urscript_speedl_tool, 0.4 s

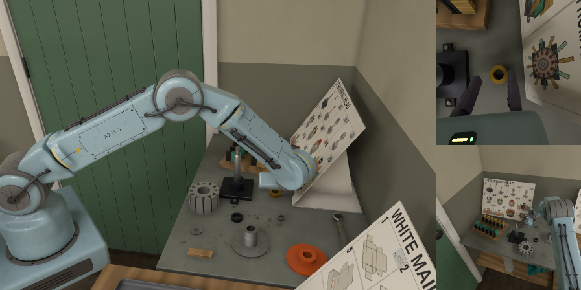R 188 568 788, 5 74 67, 100 0 -8, 48. Camera 606, -1 47 88, 100 1 0

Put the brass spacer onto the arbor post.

speedl(in_tool([-0.002, 0.000, 0.005, 0.00, 0.00, 0.00]), a=5)
rq_move(85)
